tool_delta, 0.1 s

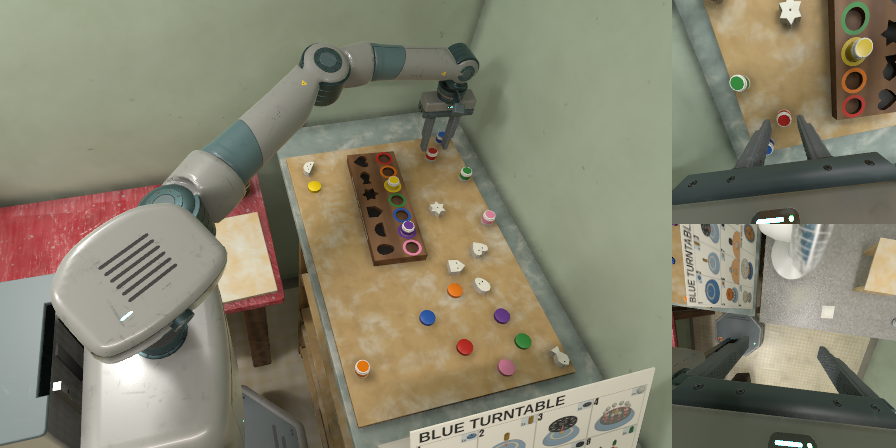R 218 548 -143, 0 100 0, 24 0 -97, 128. L 327 963 977, 0 100 0, -98 0 -18, 48. Base. Camera 1888, 5 81 59, 100 -6 0

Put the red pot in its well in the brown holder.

L500500503500500500500 B500500500
